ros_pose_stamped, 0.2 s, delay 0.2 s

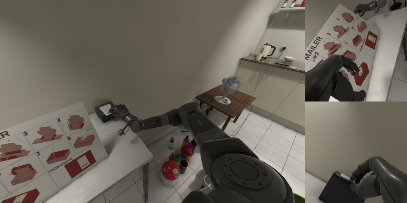R 679 -259 899, 85 21 -49, 50 2 87, 0, tips 15 40 124, 23 54 125, 7 55 125, -10 40 65, -21 39 59. L 398 229 987, 0 0 -100, -71 71 0, 47, tips 15 -16 125, 24 -78 125, 6 -78 125, -10 -40 66, -21 -39 59. Base. Head -42 33. Camera 80 -59 1396, 60 -56 -57, -67 -74 3
right_pose: {position: {x: 0.6793, y: -0.2593, z: 0.8994}, orientation: {x: 0.564, y: 0.653, z: 0.415, w: 0.290}}
right_gripper: {position: 0.0000}
right_thumb: {thumb_x: 0.0153, thumb_y: 0.0400, thumb_z: 0.1236}
right_index: {index_x: 0.0235, index_y: 0.0541, index_z: 0.1252}
right_middle: {middle_x: 0.0067, middle_y: 0.0555, middle_z: 0.1252}
right_ring: {ring_x: -0.0099, ring_y: 0.0402, ring_z: 0.0647}
right_little: {little_x: -0.0214, little_y: 0.0392, little_z: 0.0586}
left_pose: {position: {x: 0.3983, y: 0.2288, z: 0.9871}, orientation: {x: 0.384, y: -0.923, z: 0.001, w: 0.001}}
left_gripper: {position: 0.0465}
left_thumb: {thumb_x: 0.0150, thumb_y: -0.0162, thumb_z: 0.1245}
left_index: {index_x: 0.0236, index_y: -0.0775, index_z: 0.1254}
left_middle: {middle_x: 0.0060, middle_y: -0.0779, middle_z: 0.1249}
left_ring: {ring_x: -0.0096, ring_y: -0.0404, ring_z: 0.0658}
left_little: {little_x: -0.0207, little_y: -0.0392, little_z: 0.0595}
base: {forward: 0.0000, left: 0.0000, turn_left: 0.000}
head: {pan: -0.734, tilt: 0.576}

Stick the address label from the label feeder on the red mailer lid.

right_pose: {position: {x: 0.6757, y: -0.2592, z: 0.9037}, orientation: {x: 0.564, y: 0.653, z: 0.414, w: 0.289}}
right_thumb: {thumb_x: 0.0163, thumb_y: 0.0491, thumb_z: 0.1208}
right_index: {index_x: 0.0226, index_y: 0.0485, index_z: 0.1232}
right_middle: {middle_x: 0.0055, middle_y: 0.0495, middle_z: 0.1222}
right_ring: {ring_x: -0.0098, ring_y: 0.0401, ring_z: 0.0607}
right_little: {little_x: -0.0204, little_y: 0.0402, little_z: 0.0556}
left_pose: {position: {x: 0.3982, y: 0.2287, z: 0.9872}, orientation: {x: 0.384, y: -0.923, z: 0.002, w: 0.001}}
left_gripper: {position: 0.0467}
left_thumb: {thumb_x: 0.0151, thumb_y: -0.0160, thumb_z: 0.1245}
left_index: {index_x: 0.0236, index_y: -0.0768, index_z: 0.1253}
left_middle: {middle_x: 0.0061, middle_y: -0.0780, middle_z: 0.1248}
left_ring: {ring_x: -0.0097, ring_y: -0.0404, ring_z: 0.0652}
left_little: {little_x: -0.0209, little_y: -0.0392, little_z: 0.0594}
base: {forward: 0.0001, left: 0.0002, turn_left: 0.000}
